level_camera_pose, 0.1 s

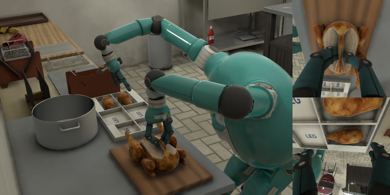R -153 704 1674, 35 94 -1, -39 15 91, 126, tips 0 -81 142, 12 80 144, -12 79 144. L 3 691 1113, 0 100 -1, -90 0 -44, 0, tips 0 6 144, 12 -9 146, -12 -9 146. Base. Camera 804, -3 42 91, 100 6 0
R462676668535594499461515591126t500500500i500500500m500500500 L501673528500600499410500456000t500500500i500500500m500500500 B500500500

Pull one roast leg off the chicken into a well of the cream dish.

Rm500500499 L501673528500600499410499456000t500476484i500524488m500522489
